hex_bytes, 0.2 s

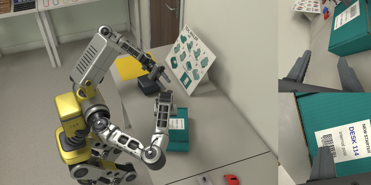R 75 1074 962, 3 97 26, 100 0 -9, 0. L 93 1022 1182, 53 30 -80, -45 89 4, 50. Base. Camera 1187, -4 67 74, 100 6 0

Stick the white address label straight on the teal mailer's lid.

6808136C2800800800FFF8008008008008008008BA800800800
